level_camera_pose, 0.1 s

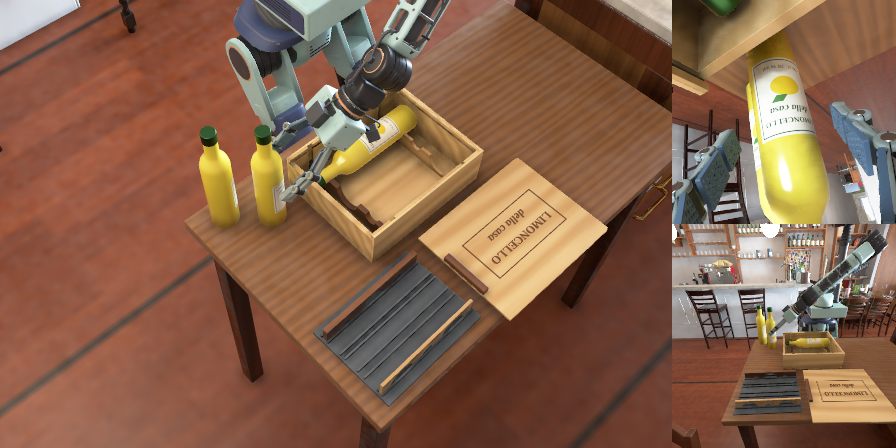R -96 1153 837, -66 70 -26, 37 0 -93, 90. Base. Camera 1287, 0 85 53, 100 -1 0
R476788459434570474537500407090 B500500500

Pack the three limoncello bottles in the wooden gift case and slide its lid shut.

R473791458434571474537500407090
